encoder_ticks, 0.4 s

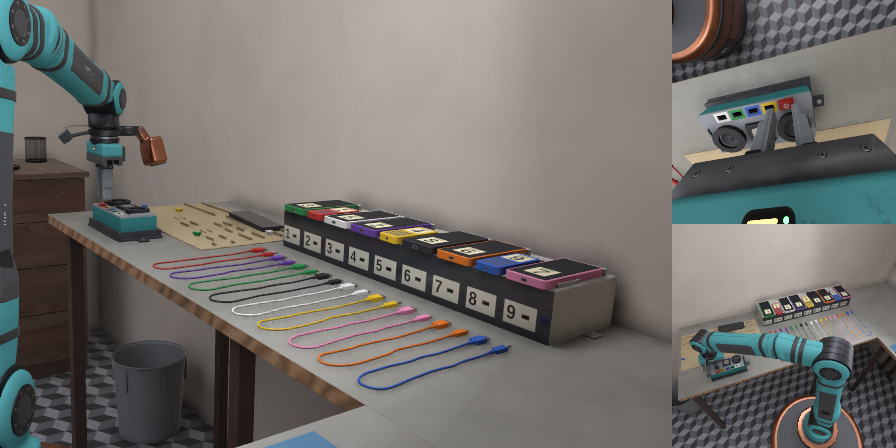R joints -73 2 106 1 72 51, 234 577 82, -1 0 -100, -37 93 0, 23. Camera 289 -1099 360, 29 94 -20, 96 -29 5
1216,2069,3252,2054,2873,2632,23

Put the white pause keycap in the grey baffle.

1316,2071,3237,2030,2870,2532,23
